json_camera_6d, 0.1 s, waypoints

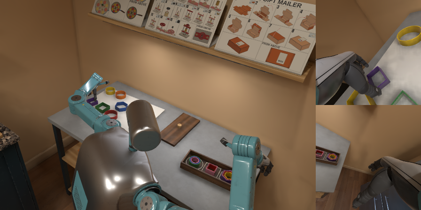R 335 254 944, -6 83 56, 89 -21 41, 96, tips 15 -12 123, 21 106 124, 4 106 125. L -472 -57 1892, -6 83 56, 68 44 -58, 51, tips 16 -1 124, 15 -91 125, 6 -44 74. Base. Camera 1110, 6 -83 -56
{"right": {"position": [0.335, 0.254, 0.944], "rotation": [-0.453, -0.523, 0.721, 0.889, -0.210, 0.406], "gripper": 0.096, "thumb": [0.015, -0.012, 0.123], "index": [0.021, 0.106, 0.124], "middle": [0.004, 0.106, 0.125]}, "left": {"position": [-0.472, -0.057, 1.892], "rotation": [0.729, -0.346, 0.590, 0.682, 0.443, -0.583], "gripper": 0.051, "thumb": [0.016, -0.001, 0.124], "index": [0.015, -0.091, 0.125], "middle": [0.006, -0.044, 0.074]}, "base": [0.000, 0.000, 0.000]}

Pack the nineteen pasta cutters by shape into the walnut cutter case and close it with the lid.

{"right": {"position": [0.335, 0.254, 0.944], "rotation": [-0.454, -0.522, 0.722, 0.889, -0.213, 0.405], "gripper": 0.096, "thumb": [0.015, -0.012, 0.123], "index": [0.021, 0.106, 0.124], "middle": [0.004, 0.106, 0.125]}, "left": {"position": [-0.471, -0.055, 1.894], "rotation": [0.741, -0.339, 0.580, 0.669, 0.450, -0.592], "gripper": 0.052, "thumb": [0.016, -0.001, 0.124], "index": [0.015, -0.092, 0.125], "middle": [0.006, -0.044, 0.074]}, "base": [0.000, 0.000, -0.001]}
